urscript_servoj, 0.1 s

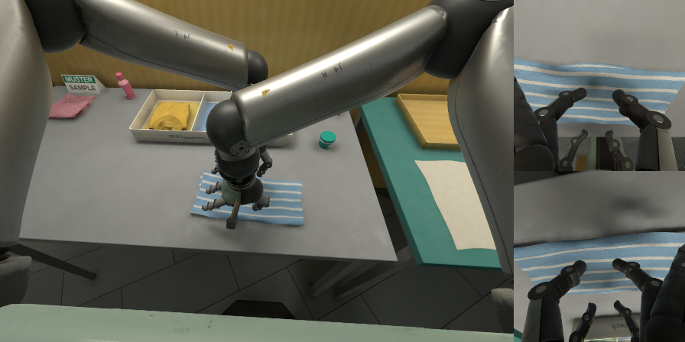R joints 111 1 -108 114 -68 5 117, 405 49 55, 13 0 -99, 8 100 1, 35, tips 0 -27 145, 23 101 131, 0 26 147, -23 102 129. L joints 117 7 -129 93 -55 32 -100, 517 43 56, -13 -1 -99, -7 -100 2, 34, tips 0 27 145, 23 -103 129, 0 -25 146, -23 -102 129. Torso joints 660. Base. Head 3 52. Camera 131 4 559, 61 3 -79, 5 -100 0
servoj([1.9454, 0.0088, -1.8935, 1.9859, -1.1887, 0.0933, 2.0393]) # right
rq_move(185) # right
set_thumb([0.000, -0.027, 0.145]) # right
set_index([0.023, 0.101, 0.131]) # right
set_middle([0.000, 0.026, 0.147]) # right
set_ring([-0.023, 0.102, 0.129]) # right
servoj([2.0414, 0.1284, -2.2433, 1.6167, -0.9543, 0.5646, -1.7532]) # left
rq_move(185) # left
set_thumb([0.000, 0.027, 0.145]) # left
set_index([0.023, -0.103, 0.129]) # left
set_middle([0.000, -0.025, 0.146]) # left
set_ring([-0.023, -0.102, 0.129]) # left
set_torso([0.660])
set_base([0.000, 0.000, 0.0000])
set_head([0.0513, 0.9070])

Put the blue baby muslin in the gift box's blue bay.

servoj([1.9416, 0.0083, -1.8961, 1.9851, -1.1868, 0.0892, 2.0362]) # right
rq_move(184) # right
set_index([0.023, 0.103, 0.129]) # right
set_ring([-0.023, 0.102, 0.130]) # right
servoj([2.0389, 0.1285, -2.2427, 1.6180, -0.9533, 0.5607, -1.7500]) # left
rq_move(186) # left
set_index([0.023, -0.103, 0.128]) # left
set_middle([0.000, -0.025, 0.147]) # left
set_base([0.000, 0.000, -0.0001])
